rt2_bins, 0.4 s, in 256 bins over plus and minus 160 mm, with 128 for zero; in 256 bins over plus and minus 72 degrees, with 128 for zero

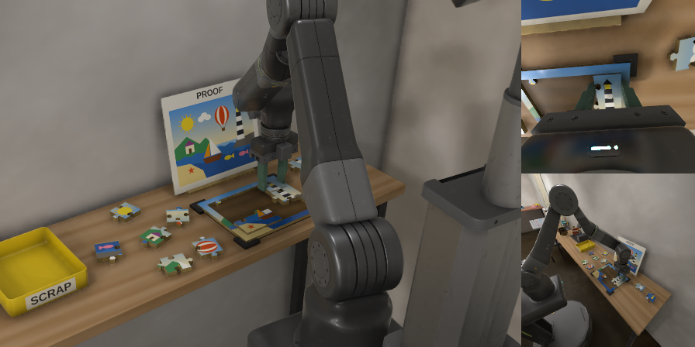R 569 -173 25, -1 1 -100, 16 -99 -1, 47. Base. Camera -574 586 822, 73 -47 -49, -51 -86 5

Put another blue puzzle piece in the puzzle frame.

0 128 128 126 128 128 128 111 128 128 128
